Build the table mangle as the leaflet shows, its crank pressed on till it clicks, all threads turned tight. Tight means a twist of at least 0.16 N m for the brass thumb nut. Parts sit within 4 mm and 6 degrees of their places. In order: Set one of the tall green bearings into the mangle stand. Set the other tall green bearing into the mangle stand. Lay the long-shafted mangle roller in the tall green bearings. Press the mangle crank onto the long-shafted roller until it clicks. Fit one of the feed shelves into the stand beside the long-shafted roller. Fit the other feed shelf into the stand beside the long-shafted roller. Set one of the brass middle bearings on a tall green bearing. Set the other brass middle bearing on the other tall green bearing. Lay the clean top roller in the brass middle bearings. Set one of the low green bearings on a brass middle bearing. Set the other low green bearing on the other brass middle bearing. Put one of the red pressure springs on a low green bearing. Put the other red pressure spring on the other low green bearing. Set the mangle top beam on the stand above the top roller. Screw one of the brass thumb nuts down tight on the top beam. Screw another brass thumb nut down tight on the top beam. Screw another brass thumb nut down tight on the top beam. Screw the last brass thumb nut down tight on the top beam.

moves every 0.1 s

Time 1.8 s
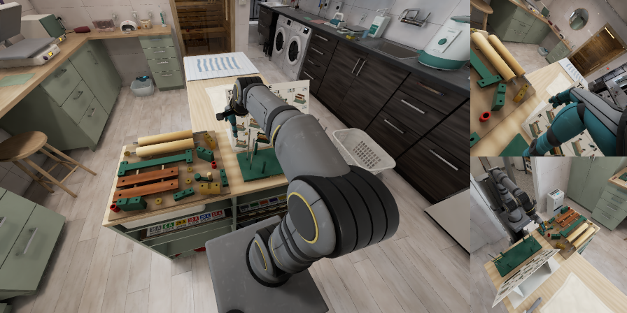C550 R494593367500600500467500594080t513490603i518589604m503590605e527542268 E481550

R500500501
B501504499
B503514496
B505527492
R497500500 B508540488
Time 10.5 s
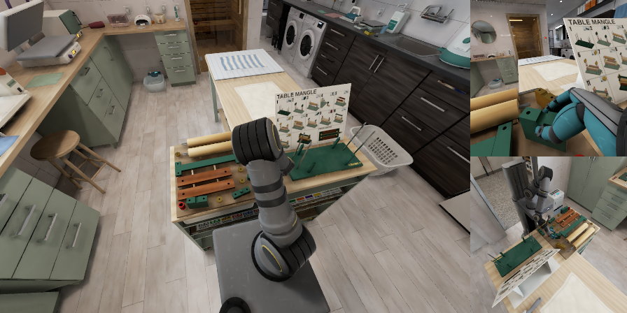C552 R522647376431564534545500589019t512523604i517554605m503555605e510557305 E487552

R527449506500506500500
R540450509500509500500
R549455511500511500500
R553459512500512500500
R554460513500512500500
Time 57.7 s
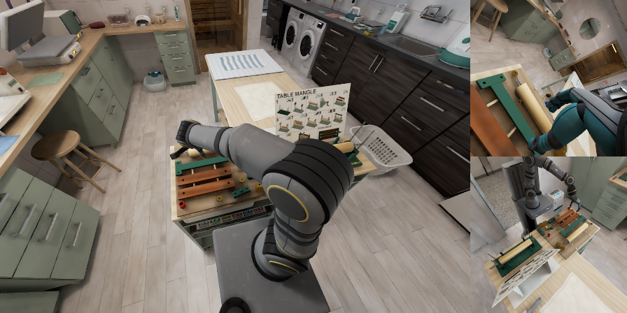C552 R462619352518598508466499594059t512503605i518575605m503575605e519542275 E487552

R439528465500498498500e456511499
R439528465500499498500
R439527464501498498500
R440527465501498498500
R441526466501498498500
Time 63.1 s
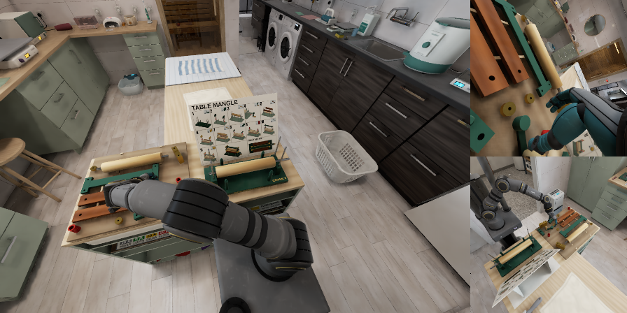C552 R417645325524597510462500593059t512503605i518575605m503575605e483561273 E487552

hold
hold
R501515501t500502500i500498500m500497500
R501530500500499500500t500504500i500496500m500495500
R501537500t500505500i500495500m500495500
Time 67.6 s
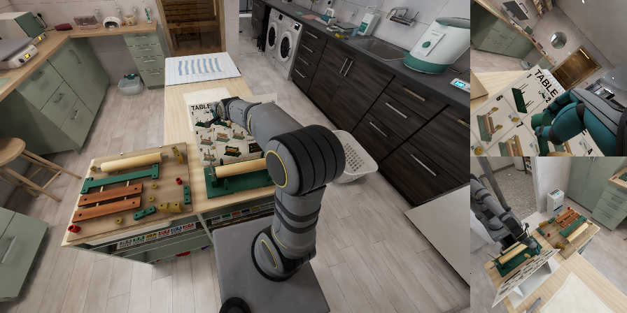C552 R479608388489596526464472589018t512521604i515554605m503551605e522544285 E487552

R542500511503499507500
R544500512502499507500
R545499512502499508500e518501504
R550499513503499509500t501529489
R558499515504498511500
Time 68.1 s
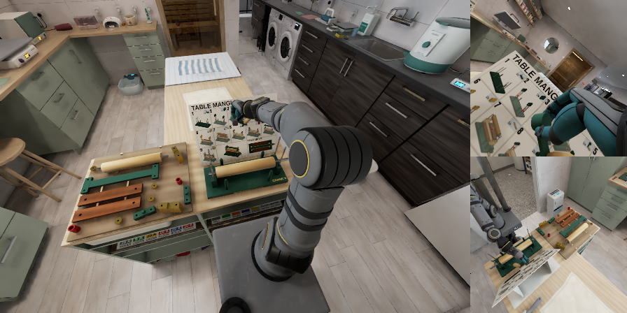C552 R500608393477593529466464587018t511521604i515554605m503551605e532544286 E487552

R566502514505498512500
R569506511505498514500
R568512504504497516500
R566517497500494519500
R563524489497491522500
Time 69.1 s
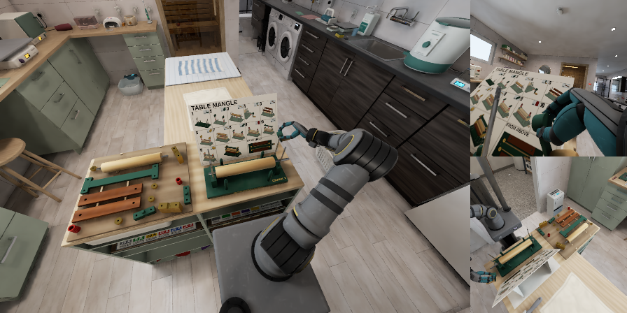C552 R553628383421560513476450583018t509522604i515553605m502552605e566564302 E487552

R551538470494488524500
R550539471494488524500
R545536473494489523500t507528489i498482493
R537531477494490522500
R520524481495492517500t510528489i496484493
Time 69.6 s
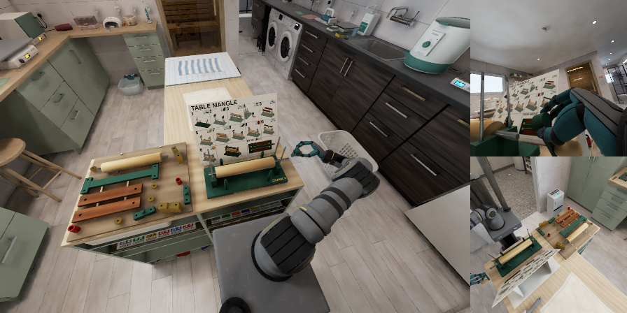C552 R573643370404527494480450584017t507522604i521552605m503552605e581596306 E487552

R499516484
R487508488
R487502492t509528489i498481492
R492500497
hold
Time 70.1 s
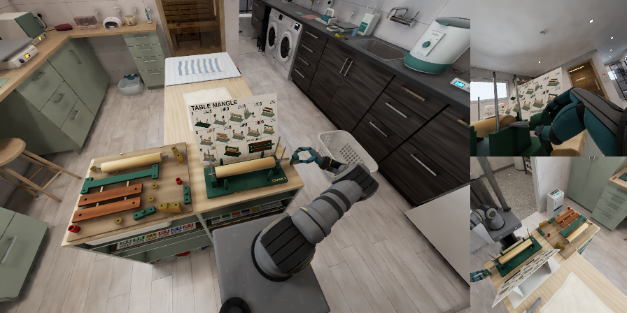C552 R570646365403522491481450584017t513522604i517554605m503550605e583599305 E487552

hold
Rt503528489i500479492m501494497
hold
hold
hold
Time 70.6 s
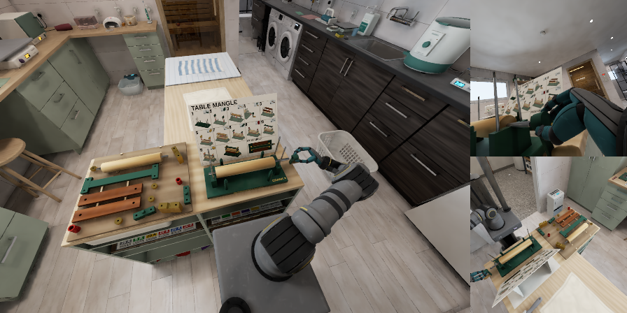C552 R570646366403523491480450584017t512522604i520554606m503551605e583599305 E487552

hold
R499500499
R498500499
hold
Rt507528489m500492497
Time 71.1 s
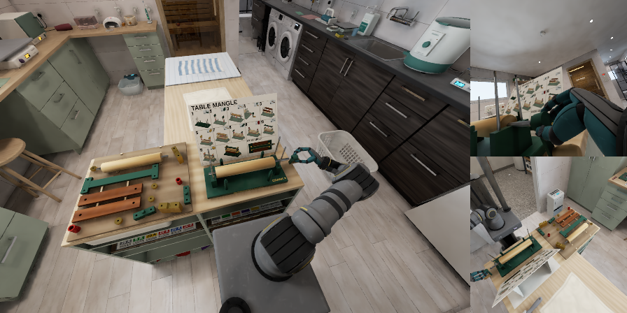C552 R569646365403523491480450584017t511522604i520554606m503551605e583599305 E487552

hold
hold
R499500501500500501500
R497501501500499501500
R495501500500499502500
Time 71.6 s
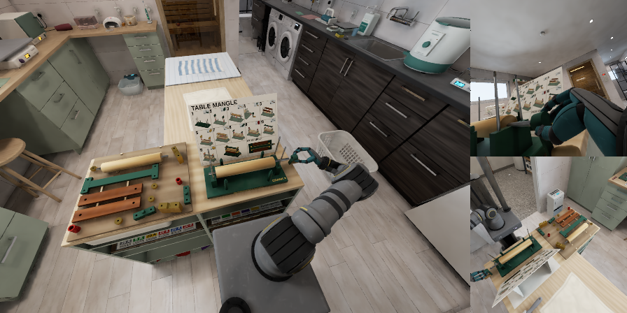C552 R569646365403522490480450584017t512522604i520554606m502550605e583599305 E487552

R494501500500498502500
R494501500
R494501500500499501500
R494501500t507528489i496479491
R494500499
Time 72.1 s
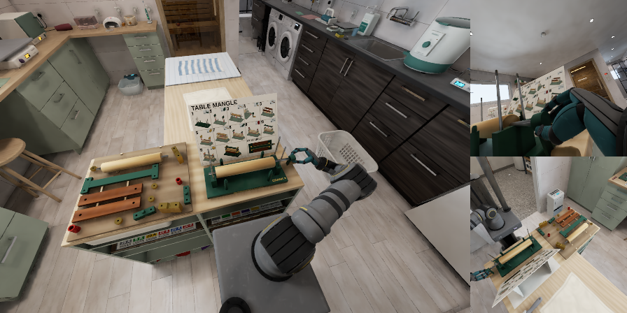C552 R567647365403520489480449584017t513522604i519554606m502550605e582600306 E487552

R493500499
R494499499
R494499499t500529489m501497498
R494499499
R494499499t497528488
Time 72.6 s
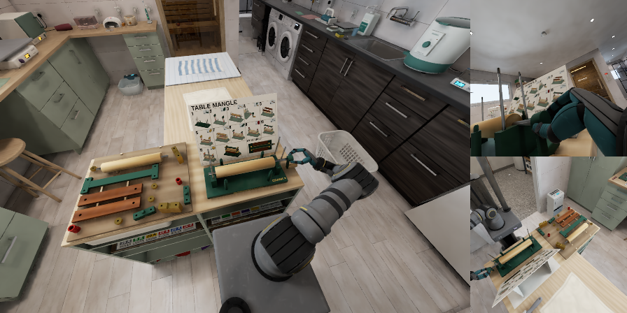C552 R564647364403520489480449584016t518522604i513554605m502548604e582598306 E487552

hold
hold
Rt498528489
hold
hold
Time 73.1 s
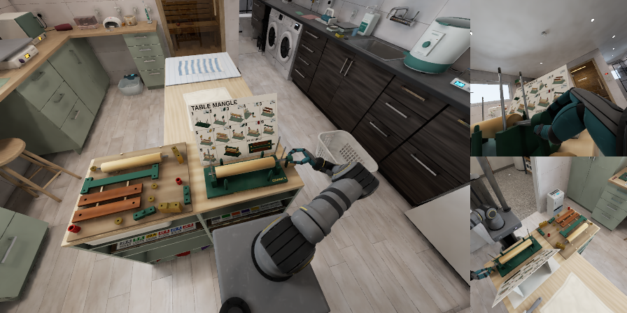C552 R563647364403520489480449584017t514522604i513554605m502550604e582597306 E487552

R497500500
R494500499t499528489i503478491m502494498
R492500499
R492499499
R492499499
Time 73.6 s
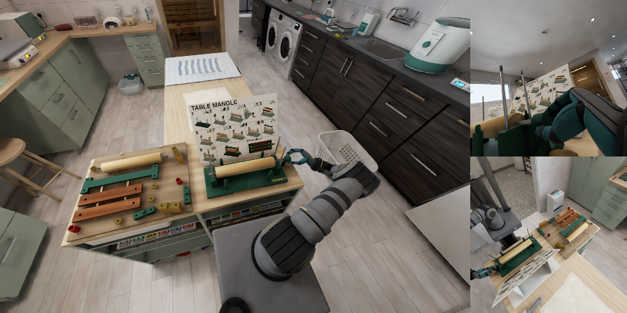C552 R561647364403520489480449584018t511522604i514554605m503551605e582596306 E487552

R492499499
R495500499
R499500500
R503500501500499500500
R506500502
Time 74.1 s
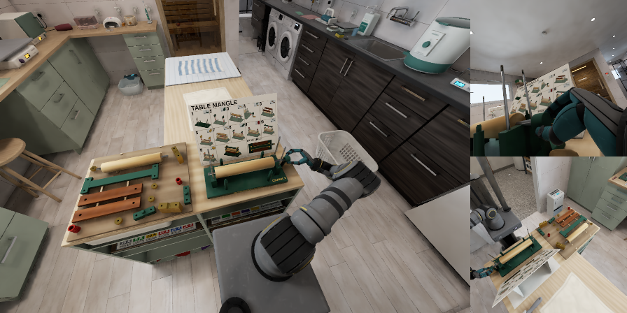C552 R560647364403519489480449584018t511522604i514554605m503551605e582595306 E487552

hold
R504500501
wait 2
Rt500515496i502488496m500496498
Rt500499500i500499500m500499500
Ri500501500m500501500
Rt500499500i499502500m500502500
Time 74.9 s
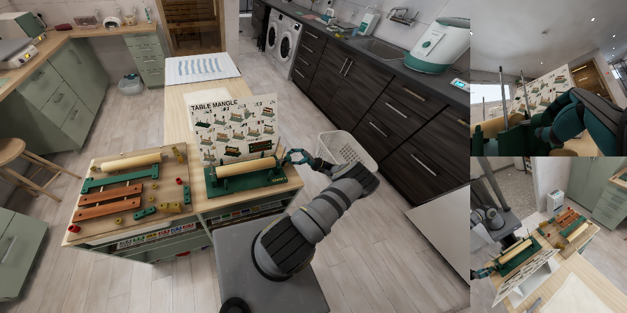C552 R561647364403519488480449584020t511520605i515555605m503551606e582597306 E487552

Rt500499500i499502500m500503500
Rt500498500i499502500m500503500
Rt500493499i500508499m501511499
Rt501489500i502513500m501514499
Rt501486500i502517500m501517500
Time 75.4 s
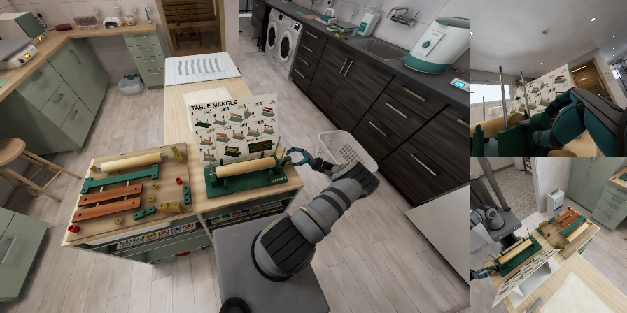C552 R562647364403519488480449584040t512512604i515566605m504564605e582597306 E487552

Rt501487500i502515500m500516500
Ri502509500
hold
hold
Ri501500500
R506496502
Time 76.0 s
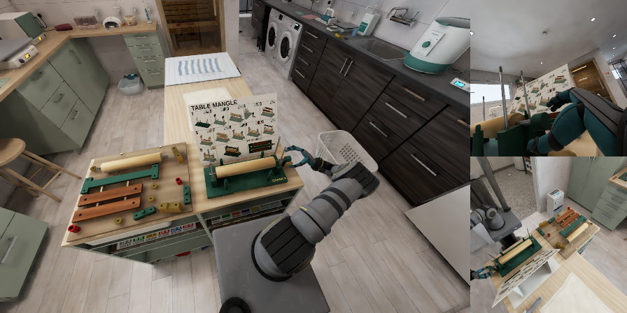C552 R562647364403519488480449584063t512501604i517577605m503577605e582597306 E487552

R518490505
R518474509500502497500
R505454513502506490500
R489437516503510485500
R480428517504511482500
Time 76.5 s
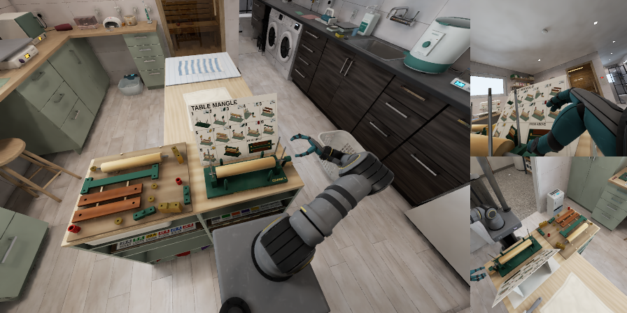C552 R564629370405532497480450584063t512501604i518577605m503577605e580584303 E487552

R474427518504511482500
R467429518504511482500
R456438516503511481500
R443449513502510480500
R432465509501509480500
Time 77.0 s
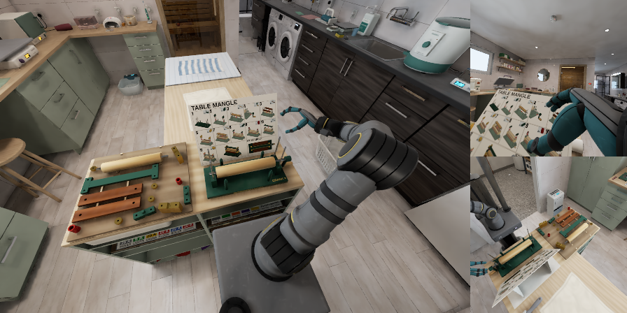C552 R546602377420559514480452585063t512501604i518577605m503577605e559553292 E487552

R424480506500508481500
R421491503500507482500
R420497502499507482500
R420501500499507483500
R420506499499506483500
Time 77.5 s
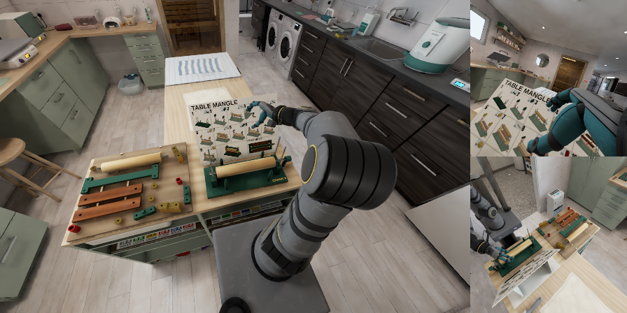C552 R510600379442579521477459588063t512501604i518577605m503577605e534542279 E487552

R422512497498505484500
R424519496495504484500
R434521495494504486500
R451518496495503489500
R466514497497502492500
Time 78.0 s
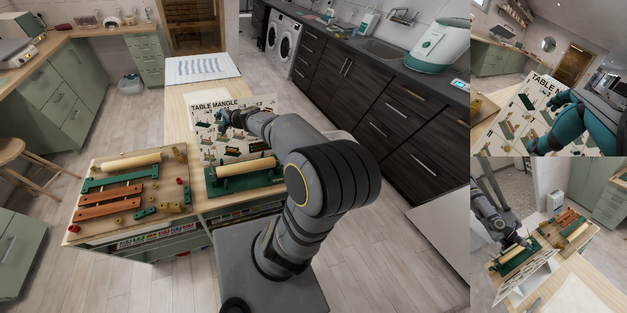C552 R481608376462591518474471592063t512501604i518577605m503577605e527542276 E487552

R473513497497501494500
R473513497497501495500
R473513497497501495500
R473513498498501495500
R472513497498501495500
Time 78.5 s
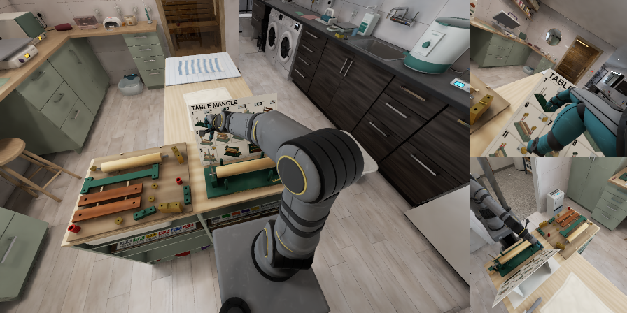C552 R469615375470594514473478594063t512501604i518577605m503577605e526543282 E487552

R472513496497501495500
R472513496497501494500
R468516496497501493500e476507512
R453524494496501490500e464513516
R440531493494502488500
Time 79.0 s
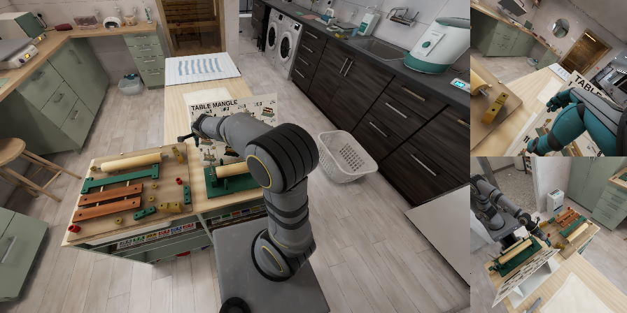C552 R452623372482598509473487595063t512501604i518577605m503577605e515546287 E487552

R431534491493503486500
R434533491494503487500
R445528492495502490500
R461520494496501493500
R480510497
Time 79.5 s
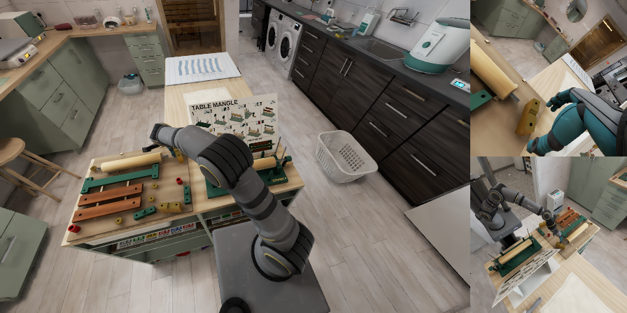C552 R428636369500600500475500597063t512501604i518577605m503577605e494560296 E487552

hold
hold
hold
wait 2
R502499501
hold
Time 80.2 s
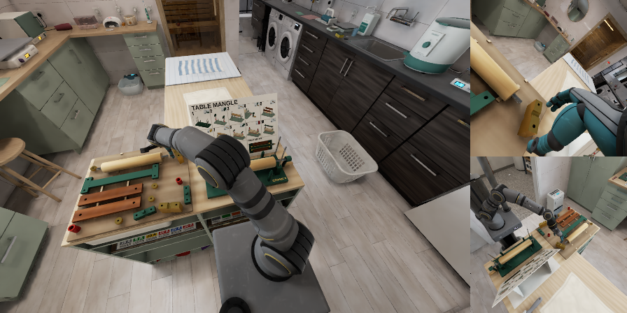C552 R427636368500600500475500597063t512501604i518577605m503577605e492561296 E487552

hold
hold
B499502500
B497508500
B493518500
B488530500
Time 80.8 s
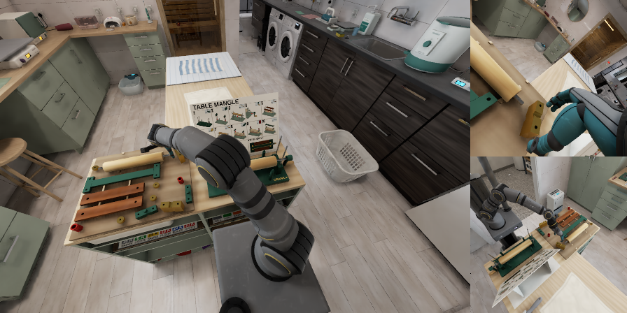C552 R426636368499600500475500597063t512501604i518577605m503577605e490561295 E487552

B483540500
B480548500
B478555500
B476559500
B475562500
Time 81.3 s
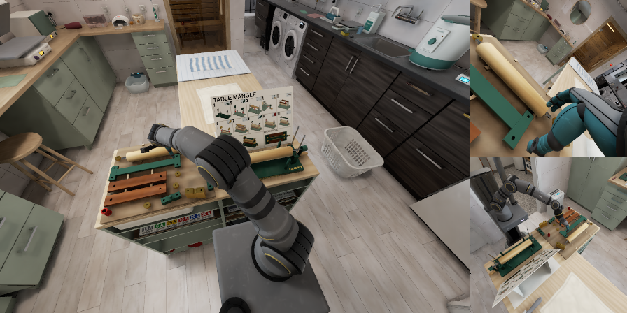C552 R427636368500600500475500597063t512501604i518577605m503577605e492561296 E487552

R501499500 B474562500
B475561499
B477556499
B480550500
B483543500
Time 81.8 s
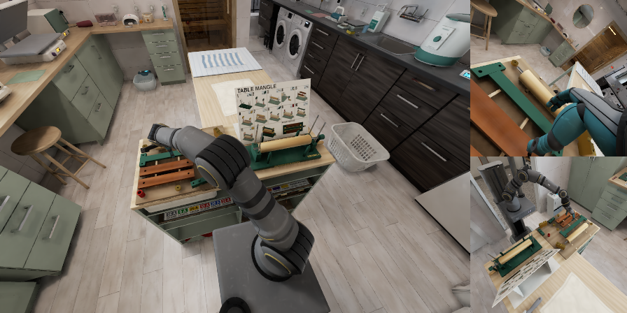C552 R427636369500600500475500597063t512501604i518577605m503577605e493561297 E487552

B486534500
B490523500
B495512500
hold
hold
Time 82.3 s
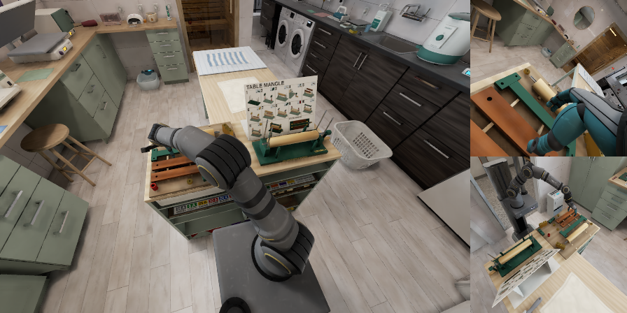C552 R427636369500600500475500597063t512501604i518577605m503577605e493561297 E487552

hold
hold
hold
hold
R501501500
